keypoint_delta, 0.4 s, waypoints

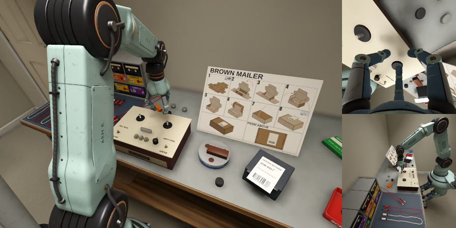R -84 490 615, 0 100 -2, 100 0 -5, 44, tips 0 -30 147, 26 15 147, -26 15 147. Base. Camera 1454, -6 65 76, 100 8 0

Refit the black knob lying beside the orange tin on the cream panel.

R516530600505499463494499541t500500500i500500500m500500500 B500500500
